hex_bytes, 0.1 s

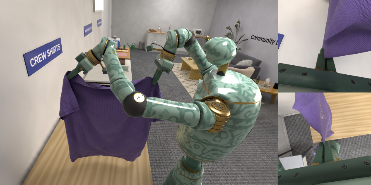R 100 298 693, -30 95 -2, -12 -1 99, 3. L -282 294 663, -76 64 -13, 16 -1 -99, 3. Base. Camera 1781, 4 46 88, 100 -9 0

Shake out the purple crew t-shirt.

8288C8765800800800FFF79373D786800800800FE7800800800
